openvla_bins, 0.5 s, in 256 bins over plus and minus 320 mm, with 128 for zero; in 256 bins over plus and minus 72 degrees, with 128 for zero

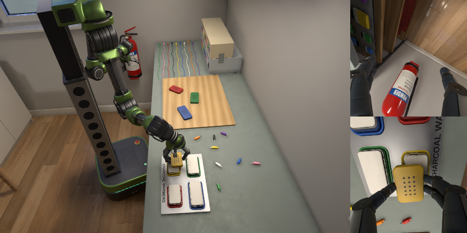R 9 207 1115, 6 76 65, -100 9 -1, 50, tips 0 -32 144, 12 35 146, -12 35 146. L -376 -427 1932, 23 35 91, -87 49 3, 126, tips 0 75 145, 12 -74 147, -12 -74 147. Base. Camera 1813, -6 -74 -67

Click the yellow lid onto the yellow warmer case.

128 128 128 129 128 129 72 128 128 128 128 128 128 128 128 128 128 128 128 128 128 128 255 128 128 128 128 128 128 128 128 128 128 128 128
